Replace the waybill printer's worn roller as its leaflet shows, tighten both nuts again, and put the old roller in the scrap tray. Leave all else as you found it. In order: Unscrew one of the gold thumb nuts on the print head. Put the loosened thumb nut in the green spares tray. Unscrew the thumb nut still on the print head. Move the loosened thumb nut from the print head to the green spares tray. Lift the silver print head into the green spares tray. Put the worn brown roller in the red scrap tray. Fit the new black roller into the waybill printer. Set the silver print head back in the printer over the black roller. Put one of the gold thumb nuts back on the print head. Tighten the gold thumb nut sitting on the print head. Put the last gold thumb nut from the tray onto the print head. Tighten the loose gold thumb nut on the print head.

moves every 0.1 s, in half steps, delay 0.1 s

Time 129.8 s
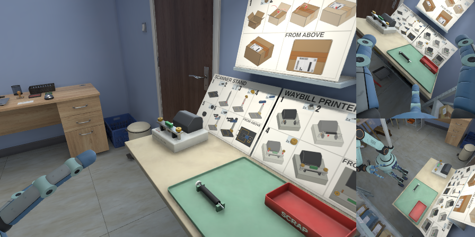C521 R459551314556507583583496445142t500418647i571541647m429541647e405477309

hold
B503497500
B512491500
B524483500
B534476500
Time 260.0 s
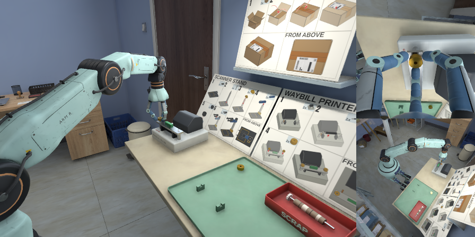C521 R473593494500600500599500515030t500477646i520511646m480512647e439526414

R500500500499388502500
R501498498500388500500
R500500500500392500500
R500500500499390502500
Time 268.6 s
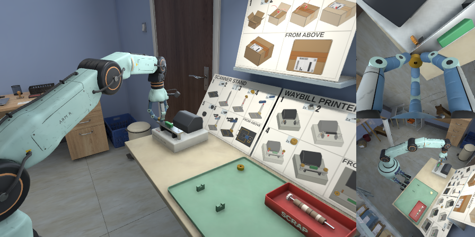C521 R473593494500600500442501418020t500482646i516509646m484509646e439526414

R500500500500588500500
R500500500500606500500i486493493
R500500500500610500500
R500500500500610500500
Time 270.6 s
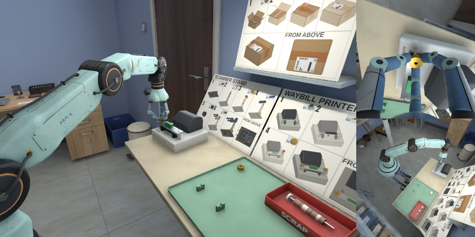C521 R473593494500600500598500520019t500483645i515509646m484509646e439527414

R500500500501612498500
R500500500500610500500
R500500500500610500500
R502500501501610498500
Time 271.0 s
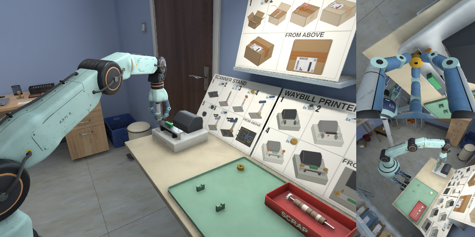C521 R473593494500600500580500440019t500483645i516509646m485509646e439527414

R502500501501612498500t500506498i489495495m509495496
R500500500500610500500t500502499i496498498m503498498
R500500500500594500500t500499500i501501500m499501500
R500500500500520500500t500497500i503502500m497502500
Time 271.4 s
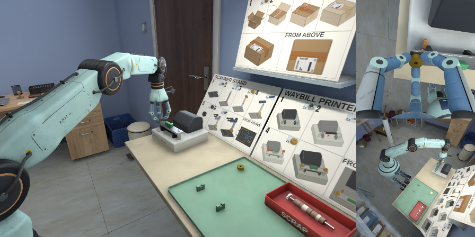C521 R473593494500600500511500401020t500482646i516509646m484509646e439527414

R500500500500434500500t500497500
R500500500500396500500
R500500500500388500500i502501500m499501500
R500500500500390500500t500499500m499501500
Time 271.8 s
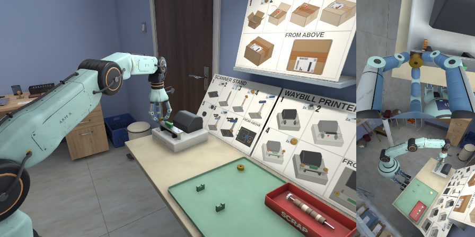C521 R473593494500600500536500407026t500479646i519511646m482511646e439526414

R500500500499392502500t500498500m498500500
R500500500499390502500
R500500500500390500500
R500500500500390500500t500499500
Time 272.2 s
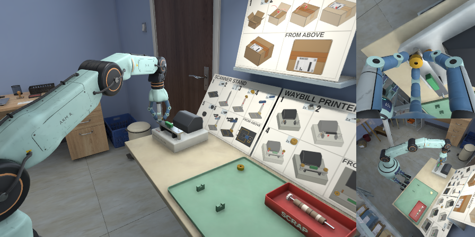C521 R473593494500600500593500464030t500477646i520512646m480511646e439527414

R500500500500390500500t500500501
R500500500500390500500
R500500500499390502500
R500500500499390502500
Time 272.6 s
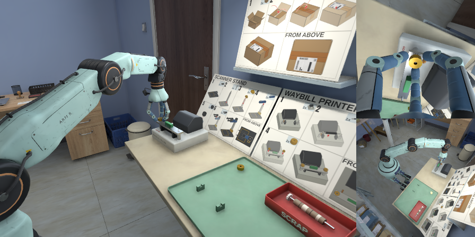C521 R473593494500600500589499545030t500477647i520512646m480511646e439526414

R500500500500390500500
R500498500500388500500
R500500500499390502500
R500502500499390502500
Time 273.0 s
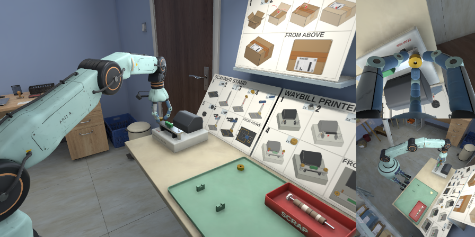C521 R473593494500600500527500596030t500477647i520512646m480511646e439526414

R500500500500388500500
R500500500500388500500
R500500500500390500500
R500500500500390500500
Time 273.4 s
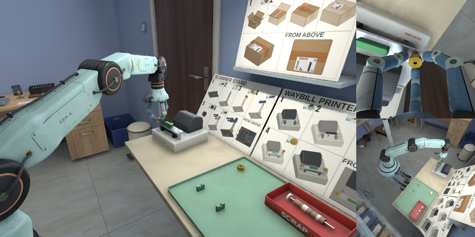C521 R473593494500600500456500590030t500477647i520512646m480511646e439527414

R500498500500390500500
R500500500500390500500
R500502500500388500500
R500500500500388500500
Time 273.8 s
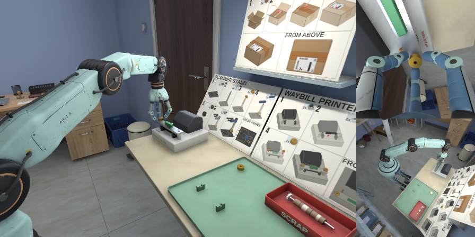C521 R473593494500600500402500517030t500477647i520512646m480511646e439526414

R500500500499390502500t500505500i496497500m504498500
R500500500499388502500
R500500500500398500500t500506500
R500500500501436498500t500500499i496498500m504498500
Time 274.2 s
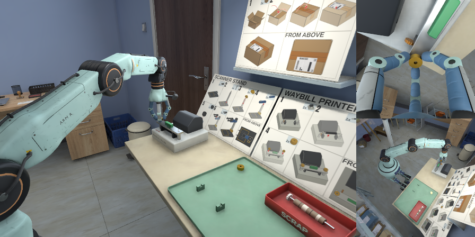C521 R473593494499600500415500447026t500479647i519511647m481510646e439527414

R500500500500478500500i500499500m504498500
R500500500500496500500t500504499i498498499m502499499
Rt500509498i493495496m506497497
Rt500512496i487492493m511494493
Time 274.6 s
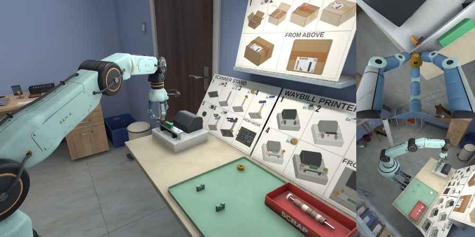C521 R473593494500600500443500418022t500480646i517510647m484509647e439527414

R500500500500508500500t500509497i490493495m509494495
R500500500500548500500t500508496m509494495
R500500500500588500500
R500500500500608500500t500509496i489493495
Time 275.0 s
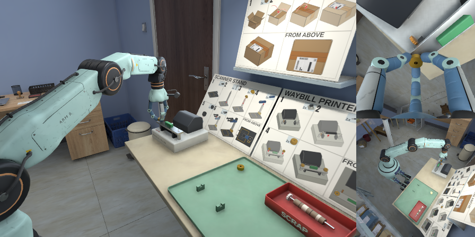C521 R473593494500600500431500428020t500483647i516510646m485509646e439527414

R500500500500610500500t500510496i488493494m510493495
R500500500500612500500t500511495i486492493m511492494
R500500500500610500500t500512495m512492494
R498500499500610500500
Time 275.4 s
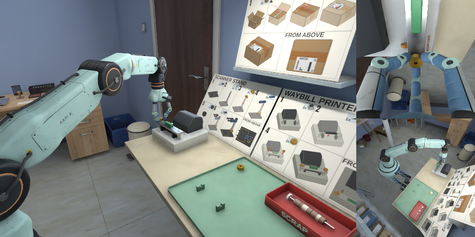C521 R473593494500600500400500501019t500483647i516510646m485509646e439527414

R498500499501612498500
R500500500500612500500
R500500500500612500500
R500500500500612500500
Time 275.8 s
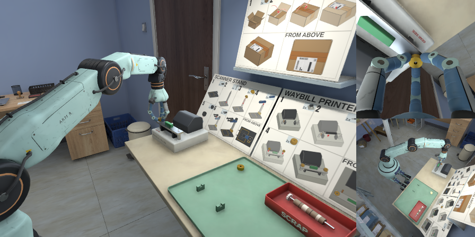C521 R473593494500600500433500575019t500483647i515510646m485509646e439527414

R498500499500610500500
R498500499500612500500
R500500500500610500500
R499500502501610498500
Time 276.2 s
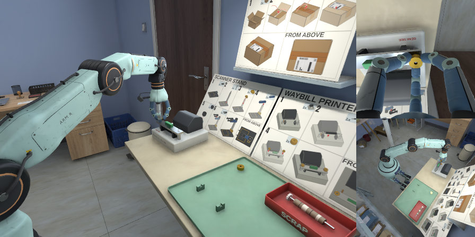C521 R473593494500600500512500599019t500483647i515510646m485509646e439527414

R499500502501608498500
R500500500500610500500
R500500500500610500500
R499500502501610498500
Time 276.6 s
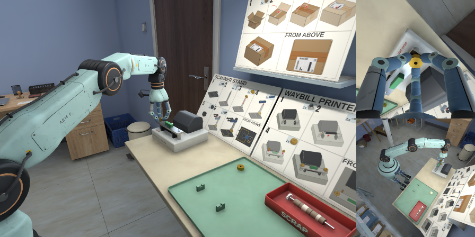C521 R473593494500600500581500558019t500483647i515510646m485510646e439527414

R500500500501610498500
R500500500501612498500
R500500500500610500500
R500500500500612500500
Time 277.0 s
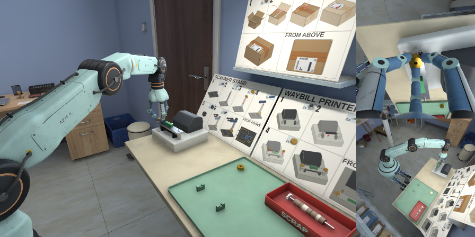C521 R473593494500600500598500479019t500483647i515510646m485510646e439527414

R500500500501610498500
R500500500501610498500
R500500500500610500500t500509496i490494495m509493495
R500500500500612500500t500503499i497498499m503498499
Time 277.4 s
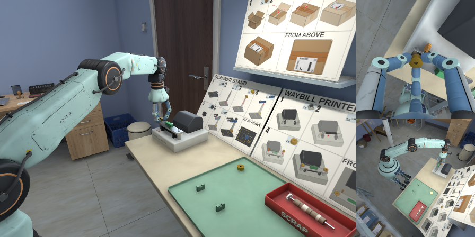C521 R473593494500600500550500413019t500483647i515510646m485510646e439526414

R500500500500596500500t500499500i501500500m499501500
R500500500500516500500t500497500i503501500m497502500
R500500500498436499500t500495500i504503500m496502500
R500500500500398500500
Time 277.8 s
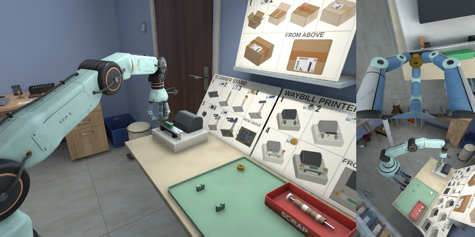C521 R473593494500600500498500400023t500481647i517511647m484511647e439527414

R500500500500388500500t500497500i501501500
R500500500500388500500i501500500m499500500
R500500500499390502500i500499500
R500500500499390502500
